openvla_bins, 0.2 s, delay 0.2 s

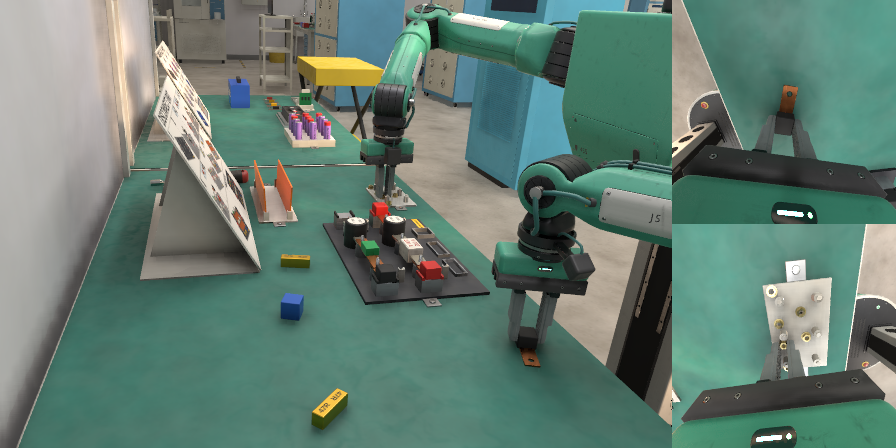R 109 -74 1278, -4 92 38, 95 -7 29, 10. L 261 146 758, -4 93 37, -99 -8 10, 25. Base. Camera 1229, 4 -93 -38

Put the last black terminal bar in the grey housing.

128 128 128 128 128 128 1 127 120 126 128 128 128 0 128 128 128
